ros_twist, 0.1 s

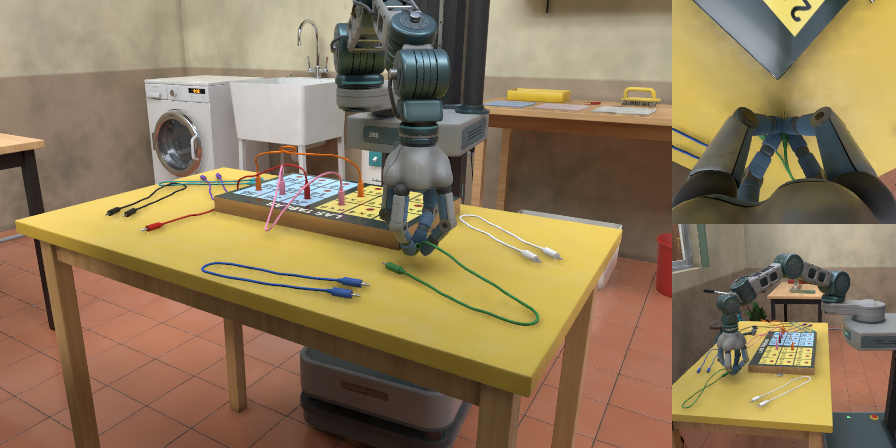R 645 262 37, 0 0 -100, 15 99 0, 10, tips 0 -10 153, 9 0 152, 0 19 157, -16 0 156. Base. Camera 1471 548 349, -85 -44 -31, -46 89 -1

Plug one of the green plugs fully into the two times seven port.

twist: {linear: {x: 0.004, y: -0.008, z: 0.003}, angular: {x: 0.00, y: 0.00, z: 0.00}}
gripper: {position: 0.000}
thumb: {thumb_x: 0.000, thumb_y: 0.000, thumb_z: 0.000}
index: {index_x: 0.000, index_y: 0.000, index_z: 0.000}
middle: {middle_x: 0.000, middle_y: 0.000, middle_z: 0.000}
ring: {ring_x: 0.000, ring_y: 0.000, ring_z: 0.000}
cmd_vel: {linear: {x: 0.000, y: 0.000}, angular: {z: 0.00}}
